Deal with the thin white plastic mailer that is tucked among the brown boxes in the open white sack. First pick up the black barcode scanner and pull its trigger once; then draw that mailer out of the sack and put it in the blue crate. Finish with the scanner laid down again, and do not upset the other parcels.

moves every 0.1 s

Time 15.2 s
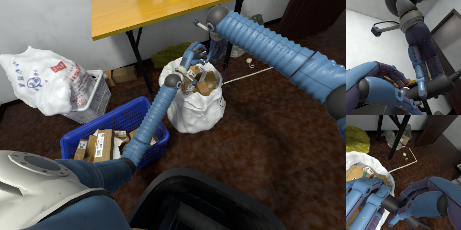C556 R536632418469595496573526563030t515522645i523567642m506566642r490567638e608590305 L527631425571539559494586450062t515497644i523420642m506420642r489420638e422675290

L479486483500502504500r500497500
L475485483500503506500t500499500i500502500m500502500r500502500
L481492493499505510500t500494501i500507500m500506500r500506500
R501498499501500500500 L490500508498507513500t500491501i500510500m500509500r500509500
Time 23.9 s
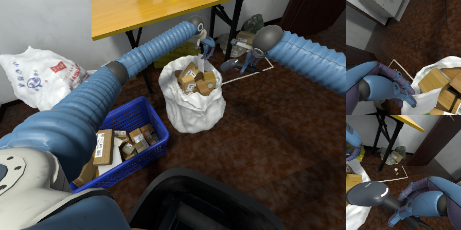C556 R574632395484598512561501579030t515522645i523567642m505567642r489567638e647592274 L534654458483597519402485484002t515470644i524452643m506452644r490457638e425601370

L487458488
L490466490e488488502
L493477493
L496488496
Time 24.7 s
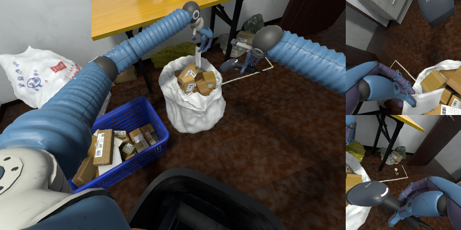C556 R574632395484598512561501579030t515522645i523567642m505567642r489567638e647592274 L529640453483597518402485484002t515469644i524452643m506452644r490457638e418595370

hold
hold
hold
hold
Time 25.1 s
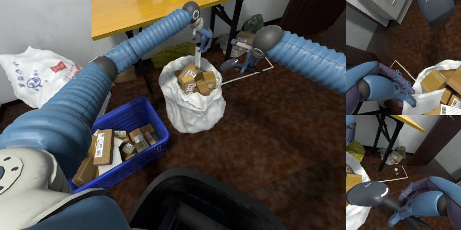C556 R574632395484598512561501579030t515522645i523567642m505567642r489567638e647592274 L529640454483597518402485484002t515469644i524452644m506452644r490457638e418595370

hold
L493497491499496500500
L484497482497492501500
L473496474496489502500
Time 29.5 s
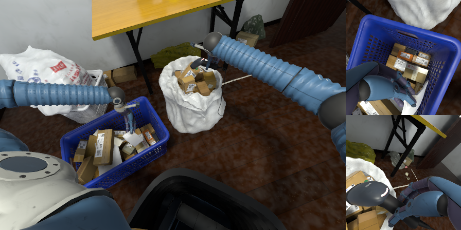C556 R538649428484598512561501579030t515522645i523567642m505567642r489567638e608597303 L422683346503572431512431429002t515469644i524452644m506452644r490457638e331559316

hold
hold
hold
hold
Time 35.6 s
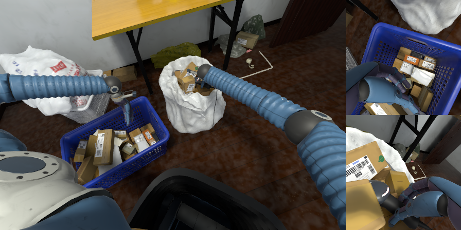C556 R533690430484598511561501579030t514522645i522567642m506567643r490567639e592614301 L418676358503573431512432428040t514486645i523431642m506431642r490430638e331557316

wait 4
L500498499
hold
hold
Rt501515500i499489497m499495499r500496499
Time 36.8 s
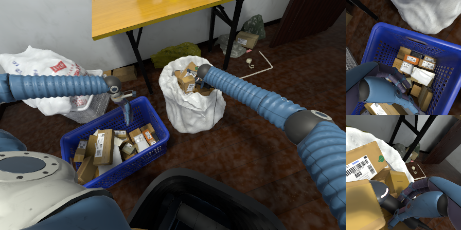C556 R533690430484598511561501579034t514519645i523568643m506568643r490568639e592614301 L418676358503573431512431428040t514486645i523431642m506431642r490430638e331557316

Ri500501500m500501500r500501500
Rt500496500i500505500m500505500r500505499
Rt500491500i500506500m500507500r500506499
Rt501491499i500504499m500504499r500504499
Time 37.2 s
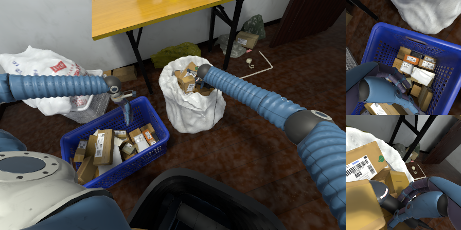C556 R533690430484598511561501579040t514517645i523572643m506572643r490572638e592614301 L418676358503573431512431428040t514486645i523431642m506431642r490430638e331557316

Rt500495499i500500499m500500499r500500499
R500493499t500496499i500501500m500501500r500501499e498496503
R500483499t500496499i500503500m500503500r500504500e501492504
R501472499r500504500e504489504
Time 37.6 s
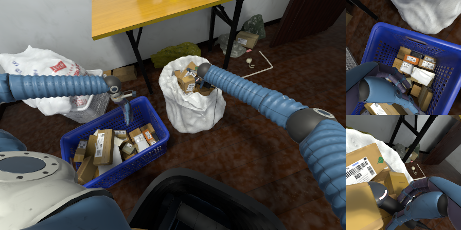C556 R533687430484598511561501579052t515508644i523575642m506575642r490576637e594612302 L418676357503572431512431428040t514486645i523431642m506431642r490430638e331557316

R502466498e507488503
R504463495t500498500e511488502
R508461490e517489499
R513461483e525489495
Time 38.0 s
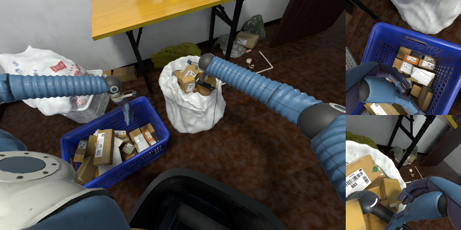C556 R535672428484598512561501579056t515506644i523577642m506577642r490578637e601607301 L418676357503572431512431428040t514486645i523431642m506431642r490430638e331557316

R518461477e531489490
R521463473e534490487
R522465473e532491487
R518472477e525493489
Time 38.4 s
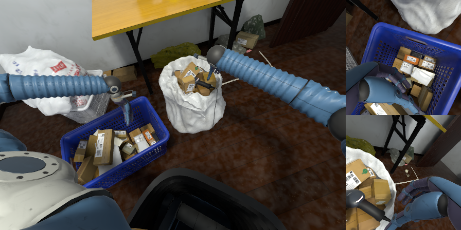C556 R543657418484598512561500579056t515505644i523577642m506577642r490578637e617602296 L418676358503573431512431428040t514486645i523431642m506431642r490430638e331557316

R513478483
R508486489
L500498499
hold
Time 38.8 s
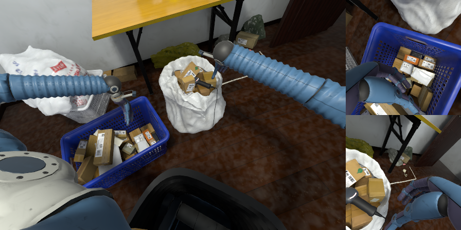C556 R547651413484598512561501579056t515505644i523577642m506577642r490578637e622600293 L418676358503573431512431428040t514486645i523431642m506431642r490430638e331557316

hold
hold
hold
R500498499
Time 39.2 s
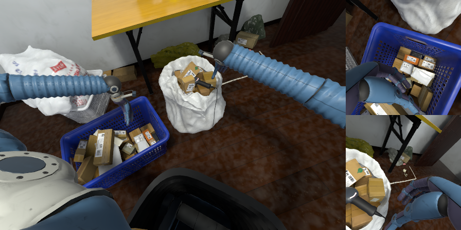C556 R547651413484598511561501579056t515505644i523577642m506577642r490578637e622600293 L418675358503573431512431428040t514486645i523431642m506431642r490430638e331557316

hold
hold
hold
hold
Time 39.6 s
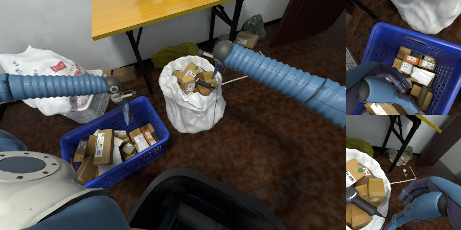C556 R546651413484598511561501579056t515505644i523577642m506577642r490578637e622600293 L418675357503573431512431428040t514486645i523431642m506431642r490430638e331557316

done
